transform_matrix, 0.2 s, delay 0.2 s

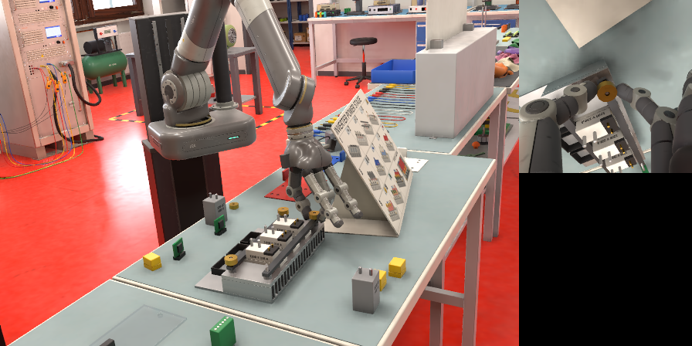R 591 114 79, 16 3 -99, 96 24 16, 24, tips 0 -23 176, 30 109 170, 0 24 178, -30 109 170. Base. Camera 1642 -448 606, -87 36 -34, 41 91 -8
matrix: -0.240 0.958 0.158 0.591 0.971 0.238 0.035 0.114 -0.004 0.162 -0.987 0.079; gripper: 0.024; thumb: 0.000 -0.023 0.176; index: 0.030 0.109 0.170; middle: 0.000 0.024 0.178; ring: -0.030 0.109 0.170
base: 0.000 0.000 0.000

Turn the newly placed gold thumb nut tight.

matrix: -0.766 0.633 0.106 0.593 0.642 0.756 0.127 0.113 0.000 0.165 -0.986 0.079; gripper: 0.005; thumb: 0.000 -0.008 0.171; index: 0.030 0.114 0.165; middle: 0.000 -0.001 0.169; ring: -0.030 0.115 0.165
